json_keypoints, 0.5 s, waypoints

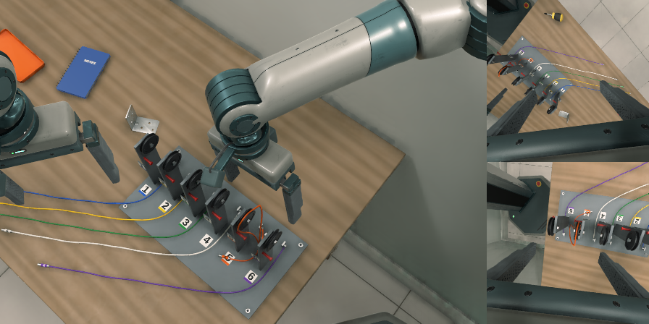R 440 232 236, -13 -9 -99, 79 60 -16, 128. L 465 516 390, 0 0 -100, 0 100 0, 128. Camera 134 303 1041, 42 -6 -91, -23 -97 -4
{"right": {"points": [454.9, 242.9, 354.8, 381.6, 187.5, 247.9, 498.1, 275.8, 224.6]}, "left": {"points": [465.5, 516.6, 510.4, 465.4, 590.3, 390.2, 465.3, 442.3, 390.5]}}

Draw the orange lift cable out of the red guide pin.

{"right": {"points": [455.2, 245.0, 306.3, 410.4, 211.1, 193.7, 469.5, 256.0, 181.8]}, "left": {"points": [465.5, 516.4, 510.3, 465.5, 590.3, 390.2, 465.4, 442.3, 390.4]}}
